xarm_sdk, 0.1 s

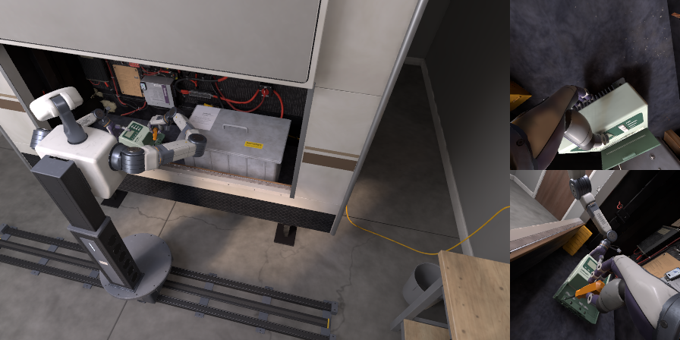R 561 -9 225, 3 32 -95, -11 94 31, 17, tips 15 30 124, 24 60 125, 6 64 125, -10 43 56, -22 42 51. L 614 237 98, 13 -95 -29, -2 -29 96, 66, tips 15 -8 124, 21 -88 125, 4 -88 125, -12 -88 122, -27 -96 106. Base. Camera -727 -955 1536, 65 16 -74, 26 -97 2
right.set_servo_cartesian([561.4, -9.4, 225.2, 161.7, 3.7, -174.8])
right.set_gripper_position(150)
right.move_thumb(14.6, 29.9, 123.7)
right.move_index(23.6, 59.9, 124.9)
right.move_middle(5.6, 63.8, 124.7)
right.move_ring(-10.1, 43.4, 55.8)
right.move_little(-21.6, 41.7, 50.6)
left.set_servo_cartesian([613.7, 237.2, 98.1, 106.6, -3.0, 6.7])
left.set_gripper_position(582)
left.move_thumb(15.2, -7.5, 124.4)
left.move_index(20.9, -88.2, 125.4)
left.move_middle(4.4, -88.4, 125.3)
left.move_ring(-12.2, -88.5, 121.8)
left.move_little(-26.6, -96.2, 106.4)
base.move(0.0, 0.0, 0.0)

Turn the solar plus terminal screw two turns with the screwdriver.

right.set_servo_cartesian([560.8, -10.6, 227.2, 161.5, 3.8, -174.9])
right.set_gripper_position(19)
right.move_thumb(16.6, 53.9, 115.2)
right.move_index(21.5, 50.8, 122.0)
right.move_middle(5.4, 49.4, 118.5)
right.move_ring(-10.2, 43.7, 55.6)
right.move_little(-21.2, 41.7, 50.6)
left.set_servo_cartesian([613.4, 236.8, 100.0, 106.6, -3.0, 6.8])
left.set_gripper_position(453)
left.move_thumb(14.4, -47.3, 115.5)
left.move_index(20.5, -64.5, 123.3)
left.move_middle(5.0, -74.5, 123.4)
left.move_ring(-12.4, -83.3, 121.7)
left.move_little(-26.9, -94.4, 107.3)
